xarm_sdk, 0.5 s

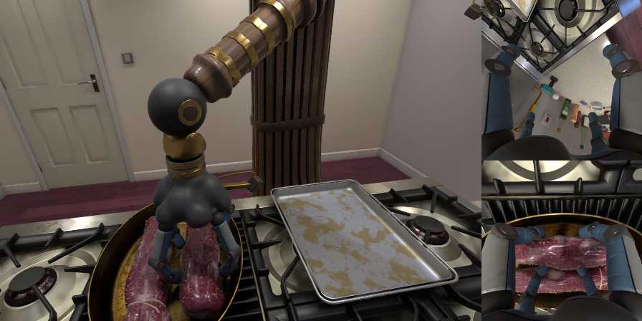R 708 -554 76, 0 0 -100, 60 -80 0, 96, tips 0 -59 179, 59 -1 179, 0 57 178, -58 0 179. L 770 107 366, 41 -6 -91, -91 7 -41, 195, tips 0 110 179, 110 0 179, 0 -110 179, -110 0 179. Camera 1081 -557 448, -87 22 -44, 26 96 -4
right.set_servo_cartesian([708.1, -553.6, 75.6, 179.7, -0.1, 37.0])
right.set_gripper_position(419)
right.move_thumb(0.0, -59.2, 178.8)
right.move_index(58.7, -0.7, 178.9)
right.move_middle(-0.3, 56.8, 178.5)
right.move_ring(-57.6, 0.2, 178.7)
left.set_servo_cartesian([769.9, 106.6, 366.2, -155.7, -1.8, -95.1])
left.set_gripper_position(850)
left.move_thumb(0.0, 109.8, 178.8)
left.move_index(109.8, 0.0, 178.8)
left.move_middle(0.0, -109.7, 178.8)
left.move_ring(-109.7, 0.0, 178.9)

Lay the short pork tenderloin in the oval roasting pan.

right.set_servo_cartesian([708.4, -553.8, 87.3, 179.8, -0.2, 37.0])
right.set_gripper_position(497)
right.move_thumb(0.0, -63.5, 178.8)
right.move_index(63.7, -0.4, 178.8)
right.move_middle(0.6, 70.2, 178.9)
right.move_ring(-63.4, 0.5, 178.6)
left.set_servo_cartesian([770.0, 106.5, 366.1, -155.7, -1.9, -95.1])
